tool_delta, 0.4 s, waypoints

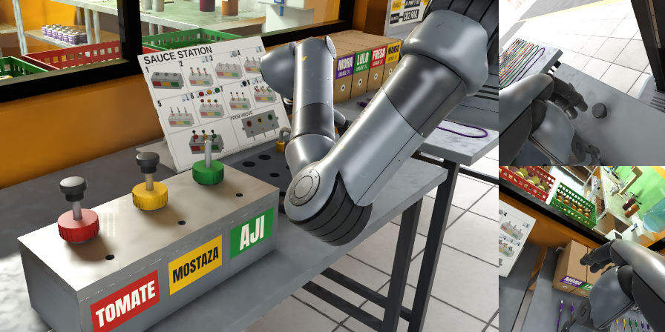R 348 76 1352, 0 100 -1, -49 1 87, 96, tips 17 -13 122, 29 106 123, 6 107 125, -18 107 121. L 167 424 941, -1 100 -1, -90 -1 -44, 52, tips 17 -12 123, 27 -81 125, 6 -81 124, -13 -40 67. Base. Camera 543, 1 43 90, 100 -3 0

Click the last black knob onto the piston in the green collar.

R500500500r500500500 L508417567501500538501t500501500i500499500m500500500r500500500
